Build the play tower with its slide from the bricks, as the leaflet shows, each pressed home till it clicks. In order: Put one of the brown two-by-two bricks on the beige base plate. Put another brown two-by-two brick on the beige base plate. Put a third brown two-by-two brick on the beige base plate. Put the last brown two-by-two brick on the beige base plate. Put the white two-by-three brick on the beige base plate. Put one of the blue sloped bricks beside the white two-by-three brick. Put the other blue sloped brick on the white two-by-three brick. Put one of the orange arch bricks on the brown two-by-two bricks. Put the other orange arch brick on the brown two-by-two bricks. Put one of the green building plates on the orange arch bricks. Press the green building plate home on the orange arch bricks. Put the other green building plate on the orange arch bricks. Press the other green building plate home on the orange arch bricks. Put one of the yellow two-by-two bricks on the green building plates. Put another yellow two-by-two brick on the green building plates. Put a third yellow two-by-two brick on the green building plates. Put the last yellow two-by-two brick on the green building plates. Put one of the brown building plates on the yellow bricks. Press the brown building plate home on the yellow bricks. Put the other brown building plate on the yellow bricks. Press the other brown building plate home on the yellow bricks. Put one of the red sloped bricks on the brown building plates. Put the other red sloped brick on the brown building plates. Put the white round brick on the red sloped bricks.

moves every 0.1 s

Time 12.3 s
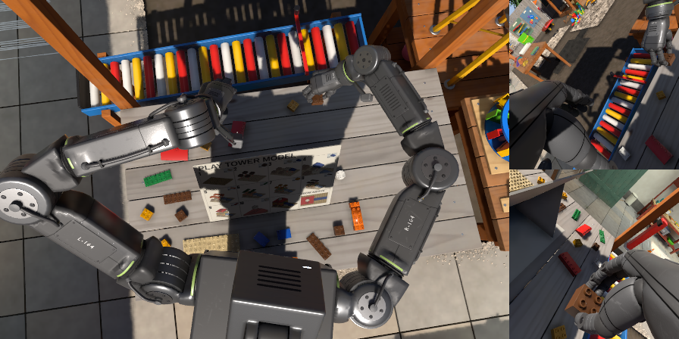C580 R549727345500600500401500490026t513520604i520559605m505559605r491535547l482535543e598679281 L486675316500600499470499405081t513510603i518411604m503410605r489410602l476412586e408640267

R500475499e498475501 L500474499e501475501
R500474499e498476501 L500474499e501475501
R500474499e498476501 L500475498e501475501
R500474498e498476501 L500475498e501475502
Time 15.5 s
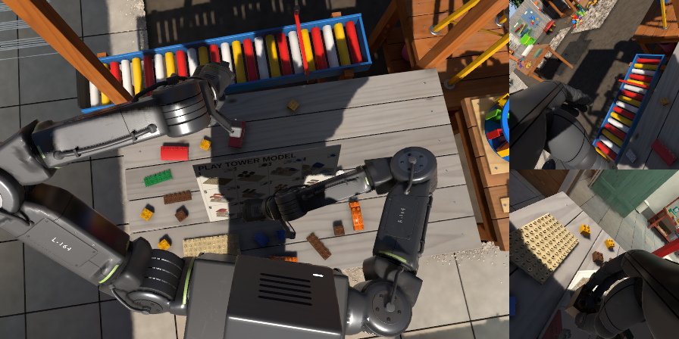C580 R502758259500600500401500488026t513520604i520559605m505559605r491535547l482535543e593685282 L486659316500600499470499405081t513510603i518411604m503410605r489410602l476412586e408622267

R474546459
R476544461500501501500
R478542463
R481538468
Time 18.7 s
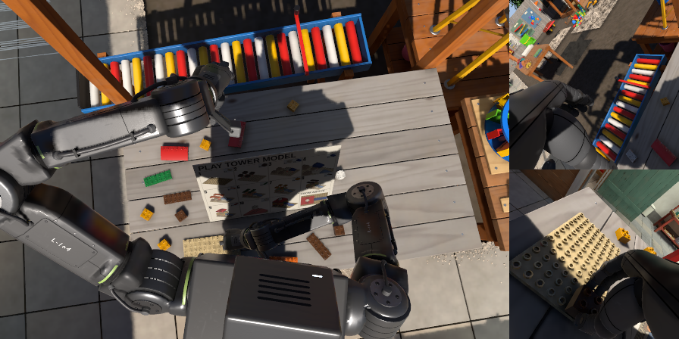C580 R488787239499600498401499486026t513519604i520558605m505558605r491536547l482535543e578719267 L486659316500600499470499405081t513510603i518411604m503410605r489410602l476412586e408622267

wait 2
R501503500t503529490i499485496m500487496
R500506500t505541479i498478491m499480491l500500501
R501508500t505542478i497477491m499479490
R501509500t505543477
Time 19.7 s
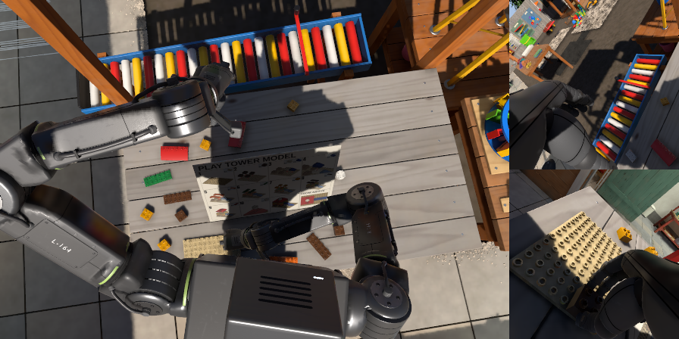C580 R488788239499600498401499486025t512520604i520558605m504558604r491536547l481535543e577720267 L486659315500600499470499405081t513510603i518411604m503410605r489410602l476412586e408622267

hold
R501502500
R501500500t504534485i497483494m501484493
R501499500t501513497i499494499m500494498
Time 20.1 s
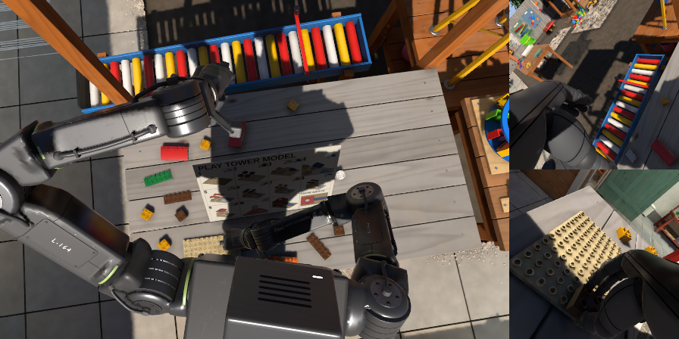C580 R488788239499600498401499486025t513520604i520558605m505558604r491536547l481535542e578720267 L486659316500600499470499405081t513510603i518411604m503410605r489410602l476412586e408622267

Rt500499500i501500500m499500500
Rt500499500i501501500m499501500
Rt500499500i500501500m500501500
Rt500499500i500502500m500502500
Rt500494500i500505500m500505500r500499501l500500501
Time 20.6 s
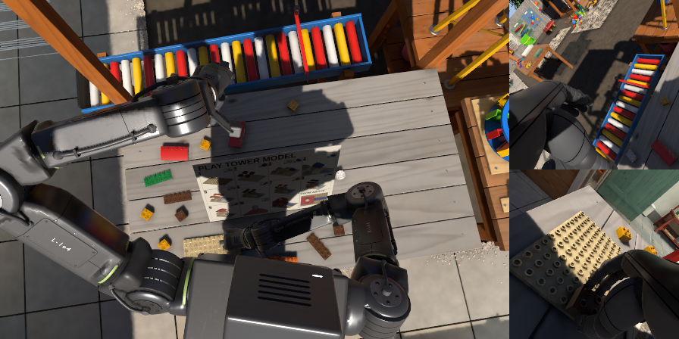C580 R488787239499600498401499486031t513517604i520561605m504560605r491536547l481535542e578720267 L486659316500600499470499405081t513510603i518411604m503410605r489410602l476412586e408622267

Rt500492500i500508500m501508500r500500503l501498502
Rt500495500i500506500m501506500r500499503l500499503
Ri499502500m501502500r500499506l501498503
Rt500501500l501499504
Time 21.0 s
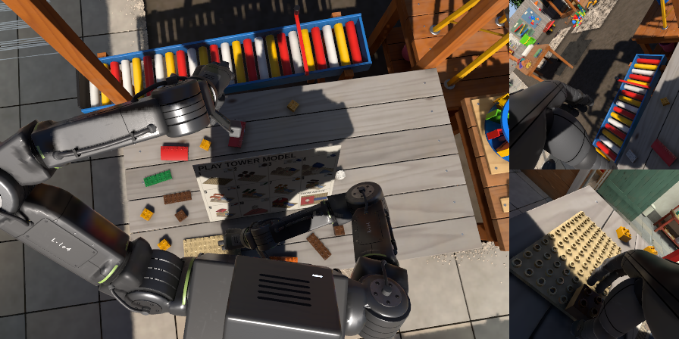C580 R488788239499600498401499486044t513511604i520567605m505567605r491535551l481533545e578720267 L486659316500600499470499405081t513510603i518411604m503410605r489410602l476412586e408622267

Rr500499504l501500503
R501498499r500500502l500500502
R503490500l500500502
R508481502r500500501
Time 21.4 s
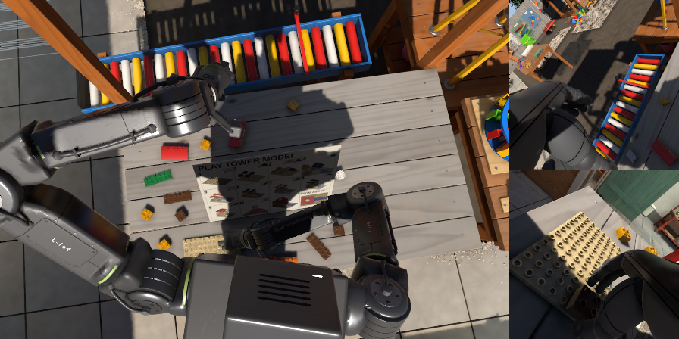C580 R488786239499600498401499486042t513512604i520567605m505567605r492534555l482533549e578719267 L486659316500600499470499405081t513510603i518411604m503410605r489410602l476412586e408622267

R519476505500500499500
R530477508499500498500
R541480511497497498500
R547482512496493497500
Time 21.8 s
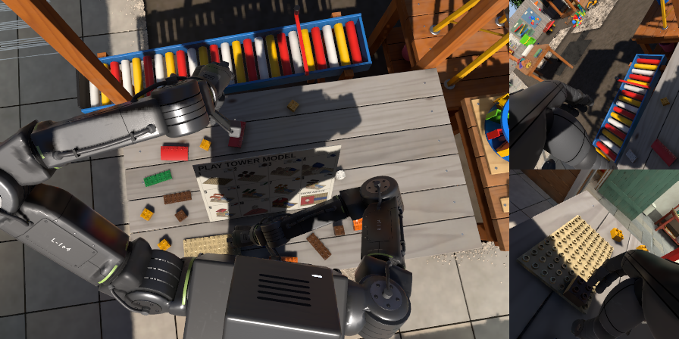C580 R495779242501600498401500486042t513512604i520567605m505567605r492534556l482532550e587712270 L486659316500600499470499405081t513510603i518411604m503410605r489410602l476412586e408622267

R551484513495490497500e526442525
R553485513494488496500e519434527
R554486513494488495500e519438519
R554487511495490495500e522448507
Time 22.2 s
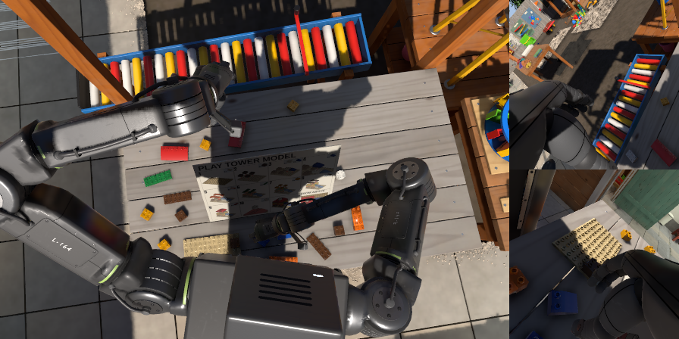C580 R516773247506599492404503472042t513512604i520567605m505567605r492534556l482532550e596691278 L486659316500600499470499405081t513510603i518411604m503410605r489410602l476412586e408622267

R554488508497492495500e532460493
R554489505499494496500e540473479
R555491502502497496500e551485462
R556494500503500497500e556493447
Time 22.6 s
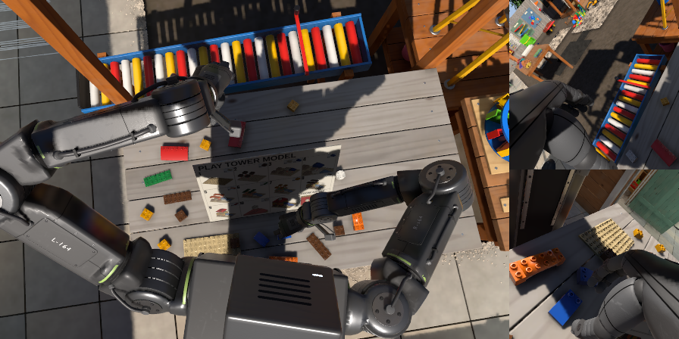C580 R535769250511599491407507465042t513512604i520567605m505567605r492534556l482532550e610680271 L486659316500600499470499405081t513510603i518411604m503410605r489410602l476412586e408622267

R557499498504503499500e556498434
R557504497504506501500e550501425
R555509497504508502500e542501422
R553513497503510503500e530502426
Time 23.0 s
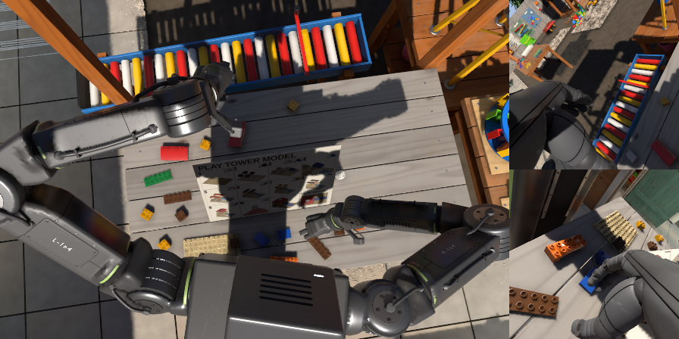C580 R555769250509599495405508471042t513512604i520567605m505567605r492534556l482532550e630680246 L487659316500600499470499405081t513510603i518411604m503410605r489410602l476412586e408622267

R549515498503510504500e520500437
R544516498502510504500e513497451
R538514499503508504500e507496466
R532514499503506504500
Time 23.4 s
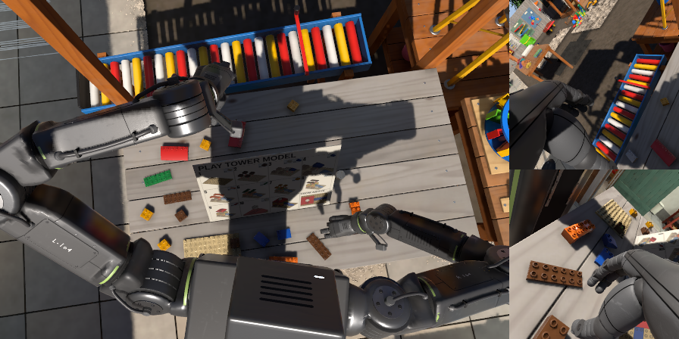C580 R571775249503600497401503483042t513512604i520567605m505567605r492534556l482532550e635679227 L487658316500600499470499405081t513510603i518411604m503410605r489410602l476412586e408622267

R524513499503502503500
R518512499502500502500
R510508499
R504504499501499500500
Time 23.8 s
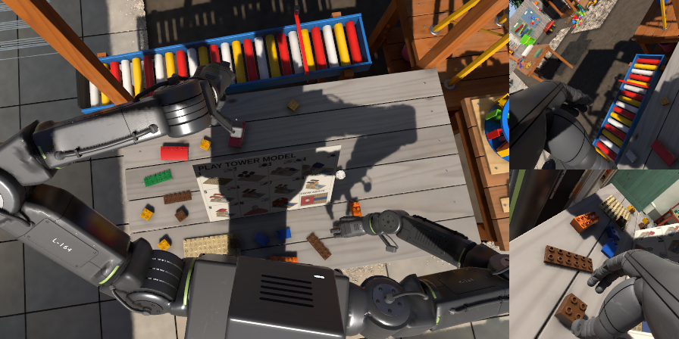C580 R579779249500600499401500485042t513512604i520567605m505567605r492534556l482532550e636679223 L487659316500600499470499405081t513510603i518411604m503410605r489410602l476412586e408622267

hold
hold
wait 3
R499499499
hold
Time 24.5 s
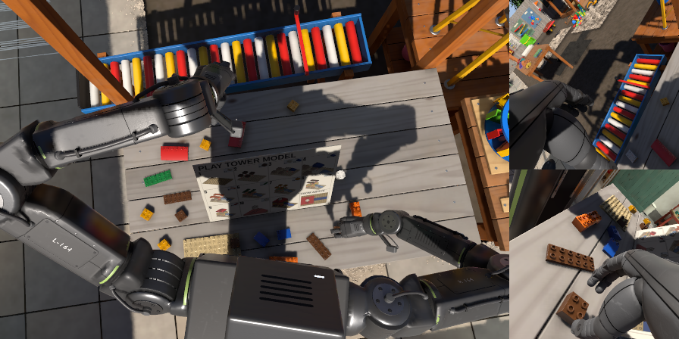C580 R579779249500600500401500484042t513512604i520567605m505567605r492534556l482532550e636679223 L487659316500600499470499405081t513510603i518411604m503410605r489410602l476412586e408622267

hold
hold
R497507500
R495515501
R495520501
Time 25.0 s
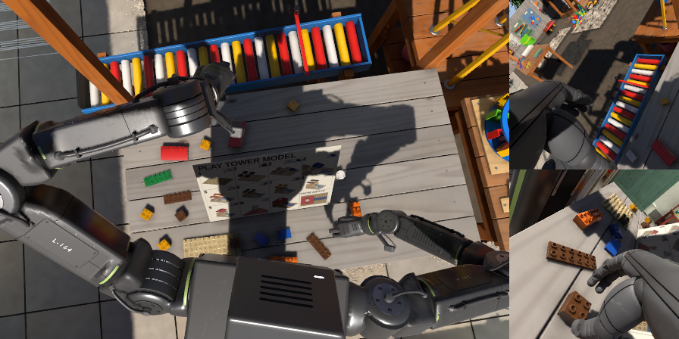C580 R578783250500600500401500484042t513512604i520567605m505567605r492534556l482532550e635681225 L487659316500600499470499405081t513510603i518411604m503410605r489410602l476412586e408622267

R497520501t500503500i500498500m500498500
R499516500t500505500i500495500m500496500
R499511499t500505500m500496500
Rt500505500i500495500m500496500
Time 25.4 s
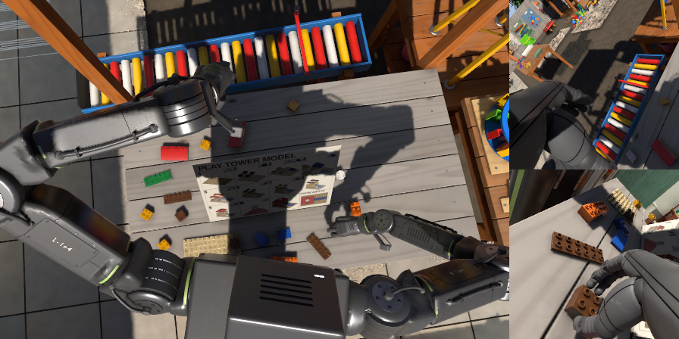C580 R577788250500600500401500484034t513516605i520562605m505563605r492534556l482532550e634685229 L487659316500600499470499405081t513510603i518411604m503410605r489410602l476412586e408622267

Rt500504500i500496500m500496500
Rt500504500i500496500m500496500
Rt500499500i500498500m500496500
Rt500503499m500499500
R499498499t501511498i500496499m500497499r500500498l500501499
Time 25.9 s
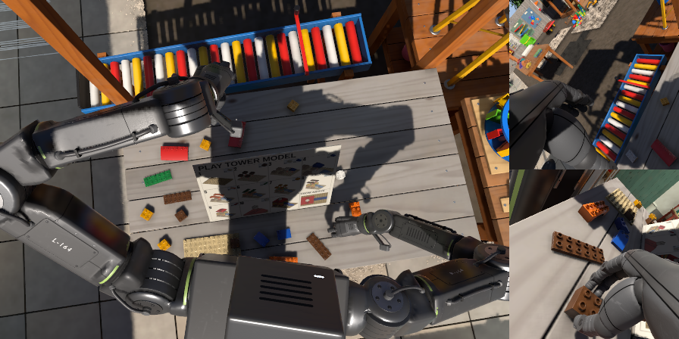C580 R577788250500600500401500484030t513517605i520559605m505559605r492534556l482532550e634685229 L487659316500600499470499405081t513510603i518411604m503410605r489410602l476412586e408622267

R495489498t501518496i499493499m500495498l501500498
R488480496t501519495i499492498m500493497r500500497l501500498
R472479491i499490498m500491497l501500498
R455485486500501500500r500500498l501500498
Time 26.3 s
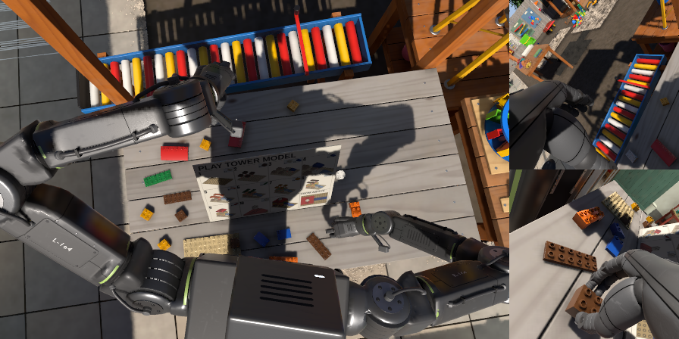C580 R573783249500600500401500484026t513520604i520560605m505560605r492534553l483533547e635683228 L487659316500600499470499405081t513510603i518411604m503410605r489410602l476412586e408622267

R442491482r500500498l500500498
R436494480r500500498l500500498
R433494479
R433494480500501501500r500500498l500501498
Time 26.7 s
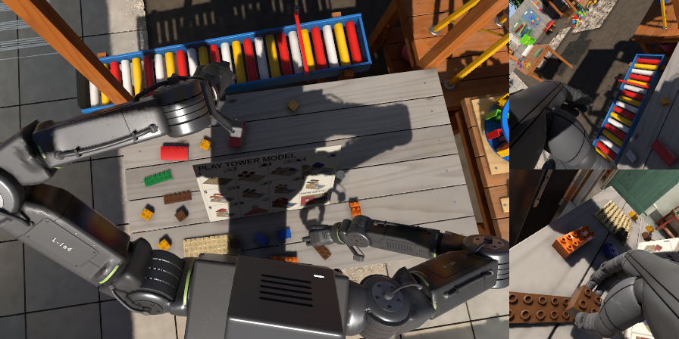C580 R552781242500600500401500484026t513520604i520559605m505560605r492534551l482533545e631691234 L487659316500600499470499405081t513510603i518411604m503410605r489410602l476412586e408622267

R433494480
R434495480
R434495480500502500500t502518495r500501498l500501499
R434495480
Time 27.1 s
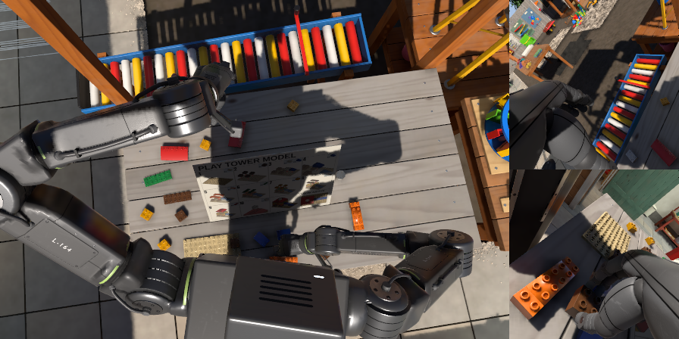C580 R528779235500600499401500485026t513520604i520559605m505560605r492534549l482534544e620709237 L487659316500600499470499405081t513510603i518411604m503410605r489410602l476412586e408622267

R434494480
R435494480501501501500
R438495481
R443497482
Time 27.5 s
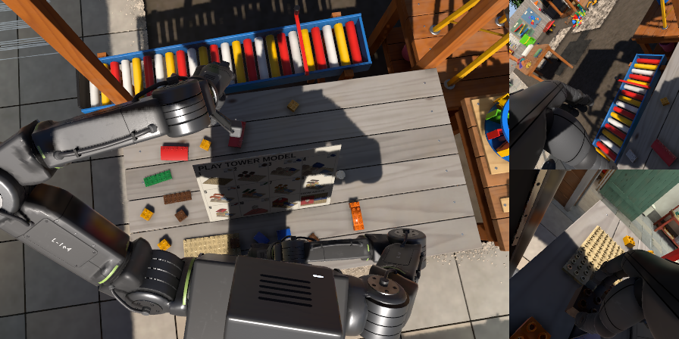C580 R505777228500600500401500487026t513520604i520559605m505559605r492535548l482535543e601727238 L486659316500600499470499405081t513510603i518411604m503410605r489410602l476412586e408622267

R452503485
R463509488500501500500
R479516493
R491519496
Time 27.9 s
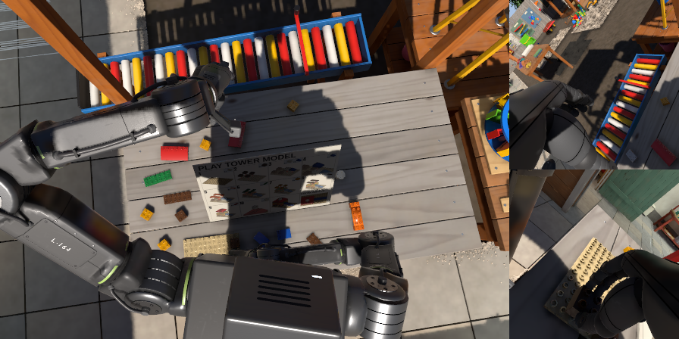C580 R490780223500600500401500488026t513520604i520559605m505559605r492535548l482535543e587735236 L486659316500600499470499405081t513510603i518411604m503410605r489410602l476412586e408622267

R499515498
hold
hold
hold
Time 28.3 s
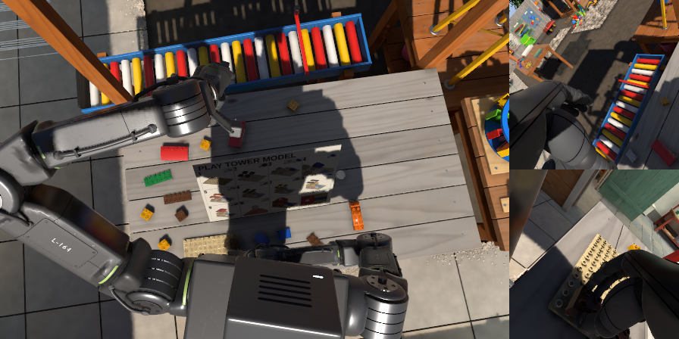C580 R490784223500600500401500488026t513520604i520559605m505559605r492535548l482535543e586735235 L486659316500600499470499405081t513510603i518411604m503410605r489410602l476412586e408622267

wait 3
R501500499
hold
R501500499
hold
hold
R501502500
R501505500499500501500
R501506500
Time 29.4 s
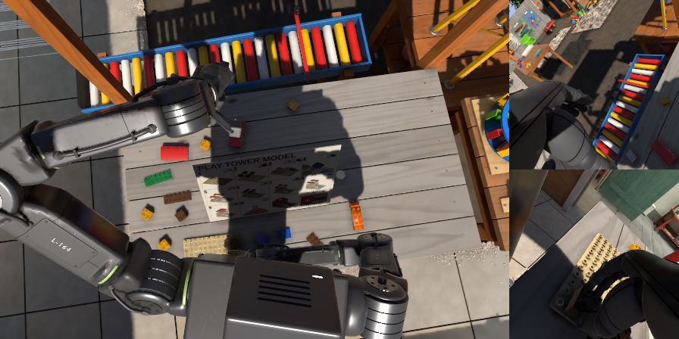C580 R490785223500600499401500488026t513520604i520559605m505559605r492535548l482535543e587735235 L486659316500600499470499405081t513510603i518411604m503410605r489410602l476412586e408622267

R500506499
hold
R500502499
hold
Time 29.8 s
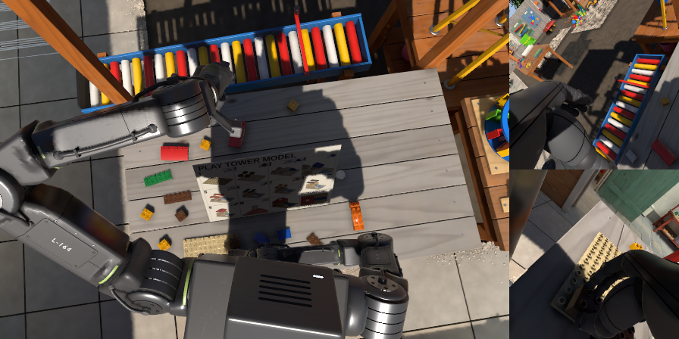C580 R490786223499600499401499488026t513520604i520559605m505559605r492535548l482535543e587735235 L486659316500600499470499405081t513510603i518411604m503410605r489410602l476412586e408622267

hold
R500501499
R500499499501500500500
hold
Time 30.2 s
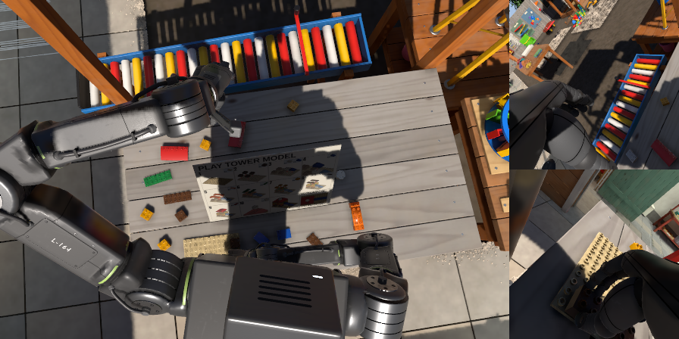C580 R490786223499600499401499488026t513520604i520559605m505559605r492535548l482535543e587735235 L486659316500600499470499405081t513510603i518411604m503410605r489410602l476412586e408622267

R499500499501499500500
R500500498
R500500498500500500500
R501500498500501500500
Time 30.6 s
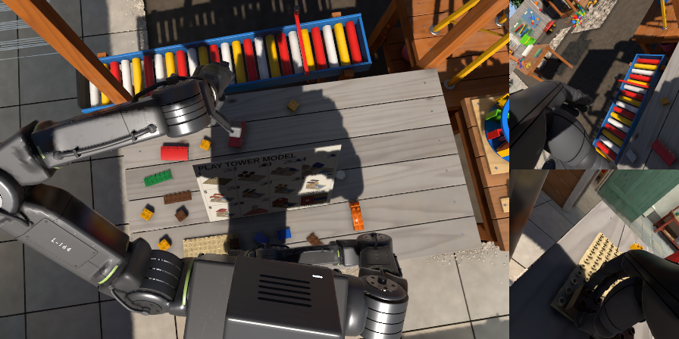C580 R490786223499600499401499487026t513520604i520559605m505559605r492535548l482535543e587735235 L486659316500600499470499405081t513510603i518411604m503410605r489410602l476412586e408622267

R502501499
hold
R502501500500499500500
hold
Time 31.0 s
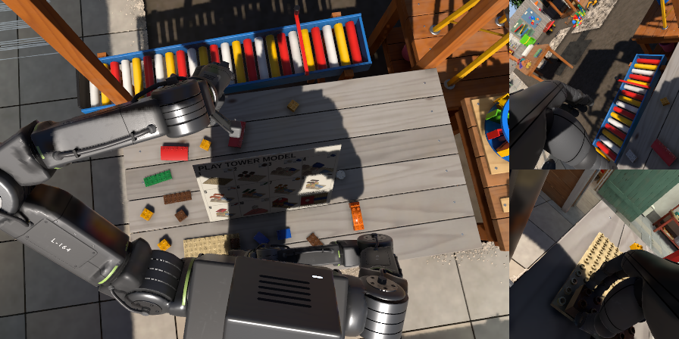C580 R490786223499600499401499487026t513520604i520559605m505559605r492535548l482535543e587735235 L486659316500600499470499405081t513510603i518411604m503410605r489410602l476412586e408622267

R501501500
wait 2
R500503499t503528489i498484495m499486495r500501500
R500506499t505541479i497477491m499479491
R500508499t506542478i497476491
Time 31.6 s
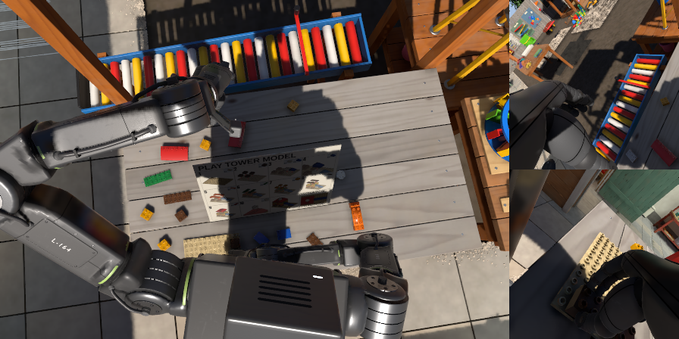C580 R490787223499600499401499487025t513521604i519558605m505559605r492535548l482535543e587735235 L486659316500600499470499405081t513510603i518411604m503410605r489410602l476412586e408622267

R500509500t506542477i498476491m500479491
Rr499501499
R500506500
R500506499500501499500
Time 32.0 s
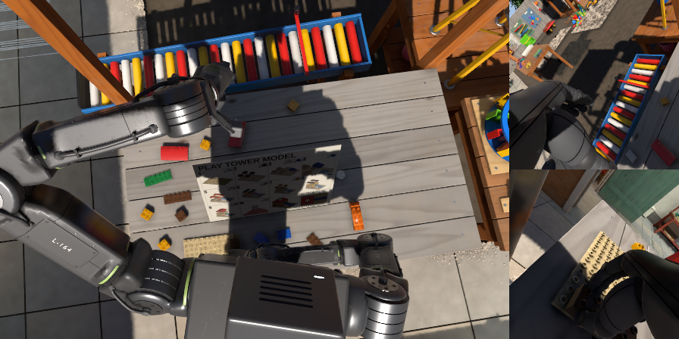C580 R490787223499600499401499487025t514520604i519558605m507558604r491536547l482535543e587735235 L487659316500600499470499405081t513510603i518411604m503410605r489410602l476412586e408622267

hold
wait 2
Lr500501500
Li501500500m501500500r500517501l501507503
Li502500500r501544490l503531505
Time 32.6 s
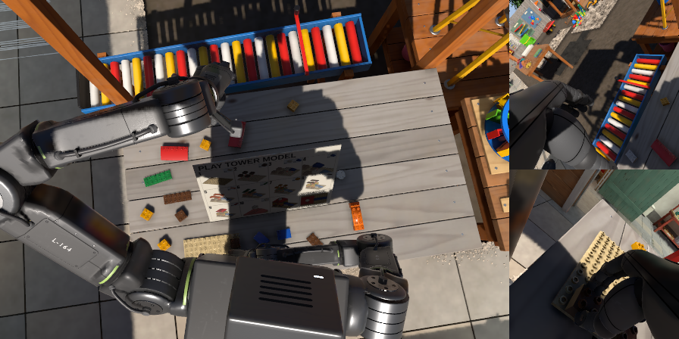C580 R490787223499600499401499488025t514520604i519558605m507558604r491536547l482535543e587735235 L487659316500600499470499405081t513510603i518411604m504410605r489415603l477414587e408622267

Lm502500500r502553464l506551488
Lr502536457l505545464
Ll505522461
Ll501503477
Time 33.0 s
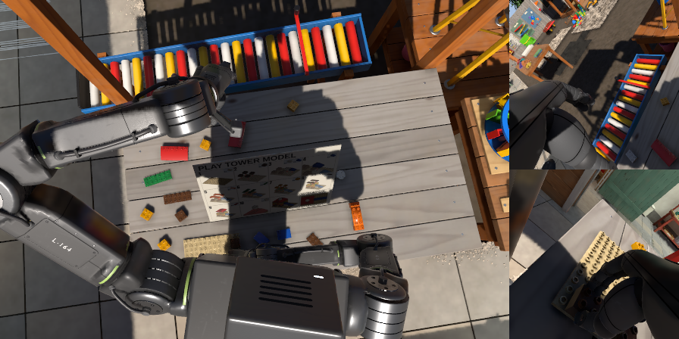C580 R490787223499600499401499488025t514520604i519558605m507558604r491536547l482535543e587735235 L487659316500600499470499405081t513510603i520411604m505410605r492467562l483468558e408622267

Ll500499493
L499502499t500498501i500505501m500503500r500499496l500500497
R501503499 L495512501500499500500t500492501i500511501m500508500
R501500499t503535485i499483494m498484494 L490525504500497500500t500489501i500514501m500512500l500500499
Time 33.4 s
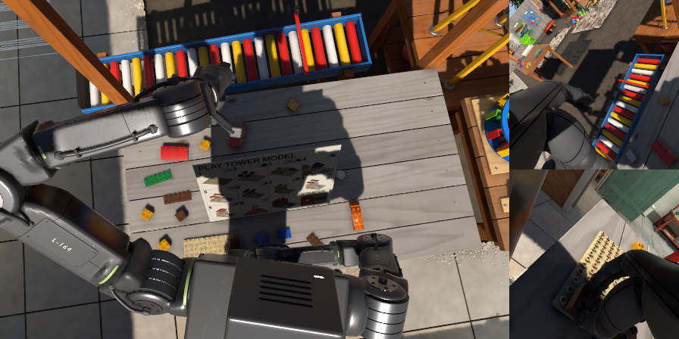C580 R490787223499600499401499488025t514520604i519558605m507558604r491536547l482535543e587735235 L486660316500600499470499405080t513508604i520417605m505414605r492466557l482468550e408622267

R500500499t501513497i500494499m499494498 L485538508500495500500t500488500i500512500m500512500
R500500499t500499500i499500500m500500499 L482546510500494500500t500488500i500511500m500512500e488519504
Rt500499500i499501500m500501500 L480552511500494500500t500488500i500504500m500511500e487522504
R501498499t500499500i499502500m501501500 L479556511500494500500t500493500i500504500m500505500e487524504
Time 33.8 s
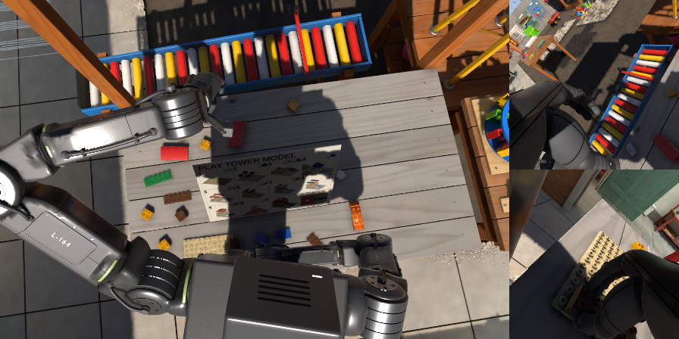C580 R490787223500600499401500488029t514518605i519560605m507560604r491536547l482535543e587735235 L480675320500600499476499403050t513492604i520431606m505429605r492466556l482467550e404629269

R503487499t500499500i500502500m501502500 L478558512500494500500t500499500i501500500m500501500e488526505
R508476498t500494499i500505500m500505500r500499501l500500501 L478559512501493500500t500489499i500507499m500505499r500500498l500500499e490527506
R525475497500501500500t500493500i501507500m499508500r500500503l501498502 L478559512501493500500t500499500i500502500m500502500r500500499l500499500e490531507
R543483495500502500500t499495500i501505500m499505500r500499504l500499504 L478559512501493500500t500490499i499505499m500506499e491536508
